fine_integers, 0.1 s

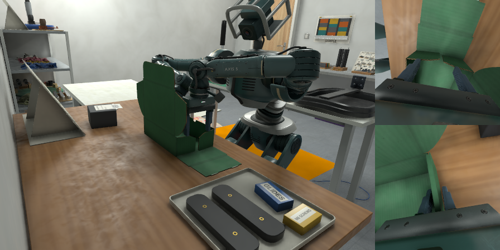R 479 -91 32, 59 2 -81, 0 -100 -2, 24. L 459 147 82, -1 -1 -100, 100 -1 -1, 82. Base. Camera 965 806 399, -54 -77 -34, -82 56 3
47858,-9115,3246,-29678,63,-9664,2399,45926,14713,8247,-22273,-22137,168,8156,0,0,0

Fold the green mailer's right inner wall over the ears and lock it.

48127,-9156,3577,-29625,36,-9778,2399,46026,14789,7251,-22286,-22121,194,8205,10,-9,-3
